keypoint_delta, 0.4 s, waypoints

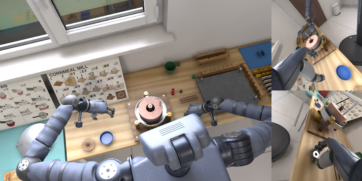R 220 1292 499, 0 100 0, -99 0 12, 18, tips 16 33 123, 25 66 125, 6 65 124, -9 40 60, -21 40 54. L -268 1095 448, 0 100 0, -98 0 -21, 70, tips 15 -4 125, 23 -90 126, 7 -89 126, -10 -40 66, -21 -39 60. Base. Camera 1307, -8 88 48, 100 9 0

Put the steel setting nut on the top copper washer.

R500489500486501502513501498t500513496i497493498m500493497r499501498l500501498 L500500500t500500500i500500500m500500500r500500500l500500500 B500500500
